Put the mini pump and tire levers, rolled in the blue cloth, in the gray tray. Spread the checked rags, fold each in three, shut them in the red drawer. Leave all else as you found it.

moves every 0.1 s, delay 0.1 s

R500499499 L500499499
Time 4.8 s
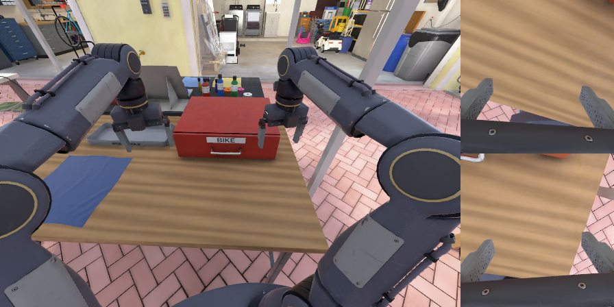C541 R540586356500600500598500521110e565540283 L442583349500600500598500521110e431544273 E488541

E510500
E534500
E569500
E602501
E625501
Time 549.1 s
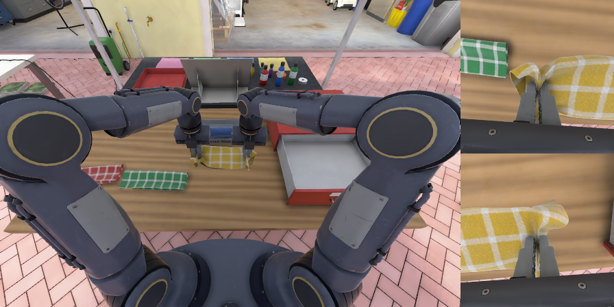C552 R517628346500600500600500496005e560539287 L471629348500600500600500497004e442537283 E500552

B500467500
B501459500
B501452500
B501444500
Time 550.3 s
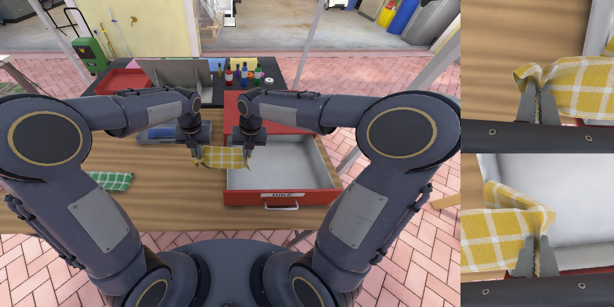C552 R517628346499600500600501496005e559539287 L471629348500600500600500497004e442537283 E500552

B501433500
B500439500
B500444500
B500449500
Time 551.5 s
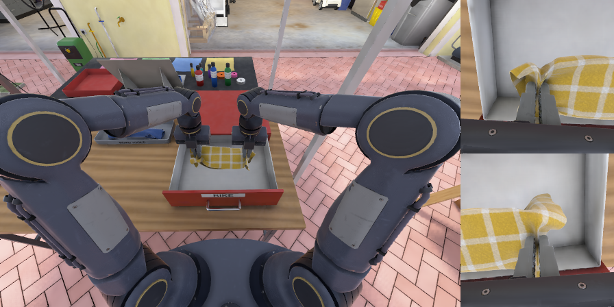C552 R517628346499600500600501496005e559539287 L471629348500600500600500497004e442537283 E500552

hold
hold
hold
hold
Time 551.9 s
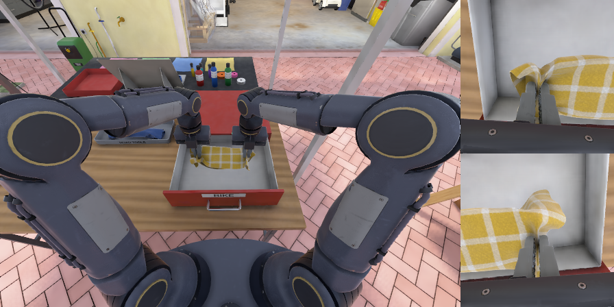C552 R517628346499600500600501496005e559539287 L471629348500600500600500497004e442537283 E500552

hold
hold
hold
hold
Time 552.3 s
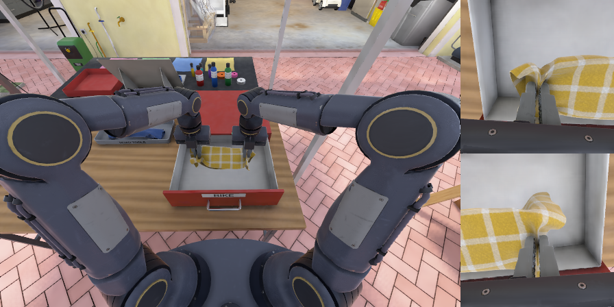C552 R517628346499600500600501496005e559539287 L471629348500600500600500497004e442537283 E500552

hold
hold
hold
hold
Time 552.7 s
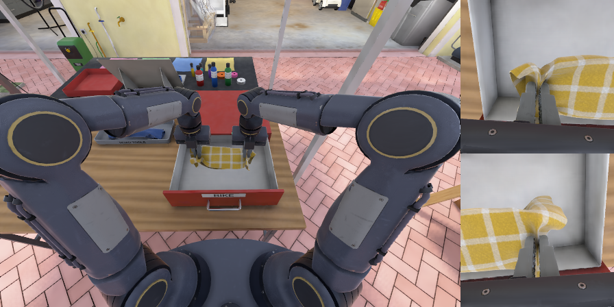C552 R517628346499600500600501496005e559539287 L471629348500600500600500497004e442537283 E500552

hold
hold
hold
hold
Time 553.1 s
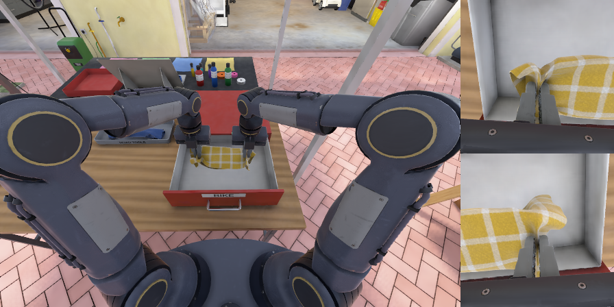C552 R517628346499600500600501496005e559539287 L471629348500600500600500497004e442537283 E500552

R500500507501500500500 L500500506501500500500
R501500515502499500500 L501500514502499500500
R502503523503499500500 L502502521503499500500
R502505527504499500500 L502504525504499500500
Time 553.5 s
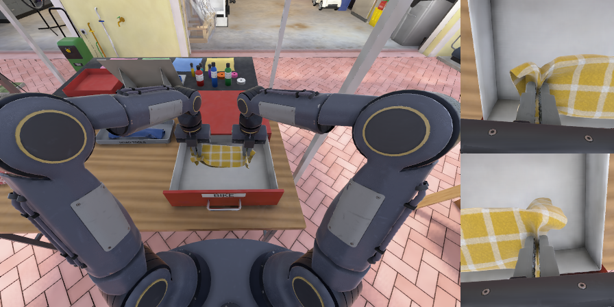C552 R517629349499600501600501497005e559540289 L471629351500600501600500497004e443538285 E500552

R502507528504499499500 L501506525505499500500
R501508525505499499500 L501508522505499500500
R500510520505498500500 L500510518505499500500
R500513516505499500500 L500513515505499500500
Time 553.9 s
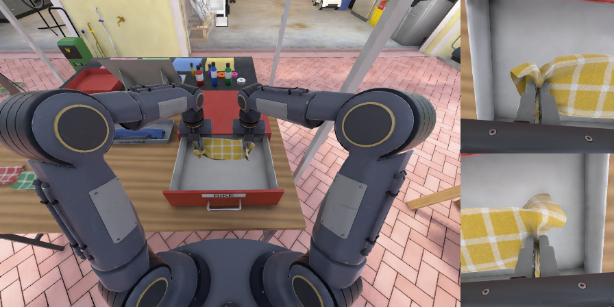C552 R518632360500600507600500498005e556543294 L472632361500600507600500499004e446540290 E500552

R500519514504499500500 L500518513505499500500
R500523512504499500500 L500523511504500500500
R501527510505500500500 L500527510504500500500
R501528509505500500500 L500528508504500500500
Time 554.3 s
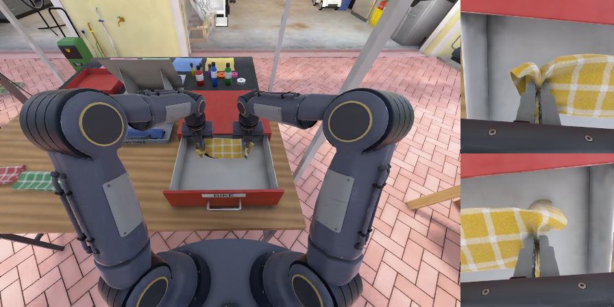C552 R518639367500599512600500500005e554546299 L472639367500599513600500500004e448543295 E500552

R500528508 L500528507504499500500
R500526507502500500500 L500526507
R500526506 L500526507
R501525506 L500525506
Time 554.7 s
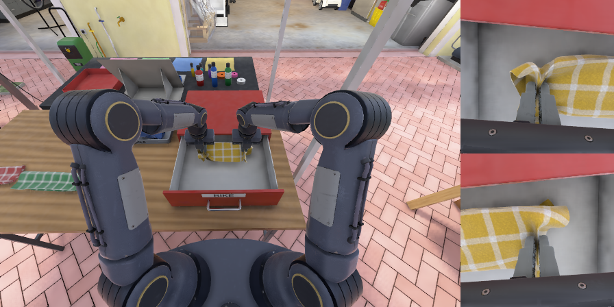C552 R518649370500599517600500500005e552550304 L472649370500599517600500500004e450546301 E500552

R501520504 L500520504
R500514502 L500514502
R500506500 L500506501
R500502500
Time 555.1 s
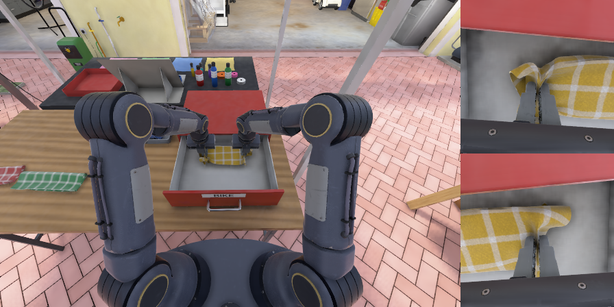C552 R518660372500598517600500500005e550554308 L472660372500599517600500500004e452551306 E500552

L500499499
hold
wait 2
L500500500
R500500500 L500501500
